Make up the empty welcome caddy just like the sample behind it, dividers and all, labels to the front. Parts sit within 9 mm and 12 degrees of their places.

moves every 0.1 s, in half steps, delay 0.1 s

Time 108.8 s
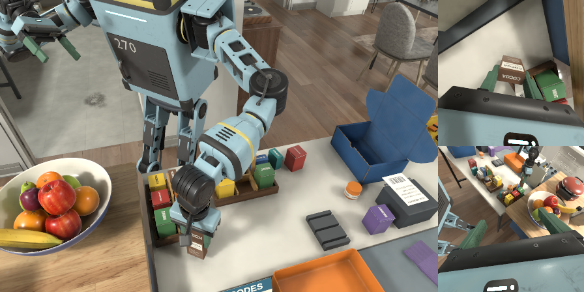C541 R391594450566558453470462412110e314614516 L488666354500600500408500539048e534594415

L499412502
L499432502
L502454501
L500476500
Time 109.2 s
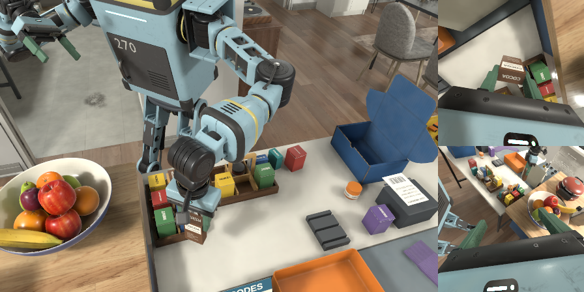C541 R391594450566558453470462412110e314614516 L488650354500600500408500539048e535590415

hold
hold
hold
B498502503
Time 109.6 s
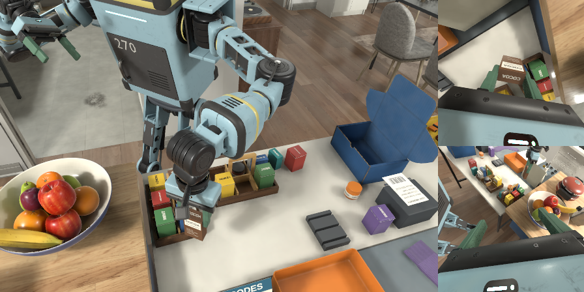C541 R391594450566558453470462412110e314614516 L488647354500600500408500539048e535589415

B494506513
B488511528
B481517542
B475522553
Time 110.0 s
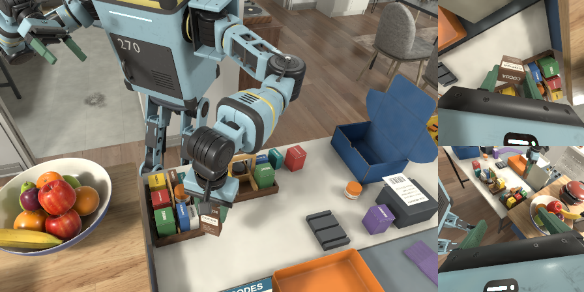C541 R399594449569558457475463411110e318614512 L502647358501600500406501534048e543590420

B471525561
B469527568
B467528571
B467528571
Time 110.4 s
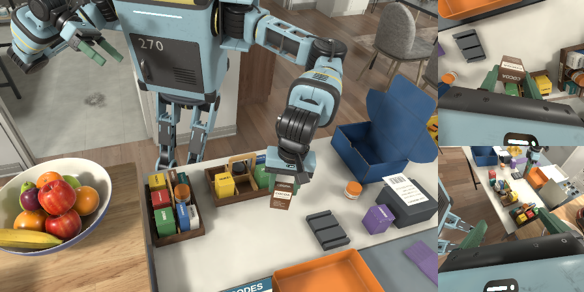C541 R436594449577558473496463407110e343614491 L556647383500600500401500512048e584589455

B468526568
B471524562
B476521553
B481517542
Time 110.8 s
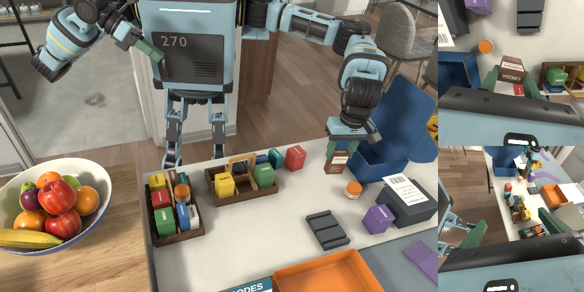C541 R466594456580558488514462408110e367614479 L596647415500600500400500493048e610589490

B487511529
B494506514
hold
hold
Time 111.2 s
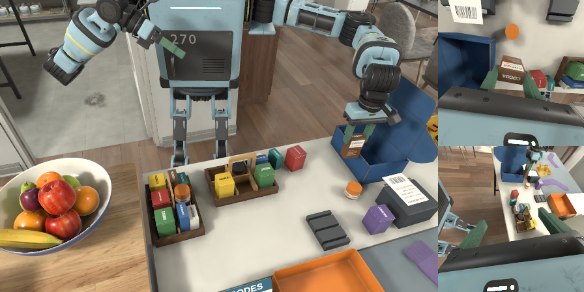C541 R474594459581558493519462409110e374614477 L607647425500600500401500487048e617590501

hold
hold
hold
hold
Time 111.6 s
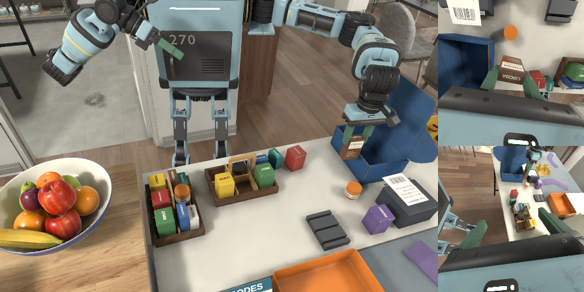C541 R474594458581558492519462409110e374614477 L606647424500600500401500488048e616589501

hold
L498496499
L499478502500502500500
L493456505500508500500
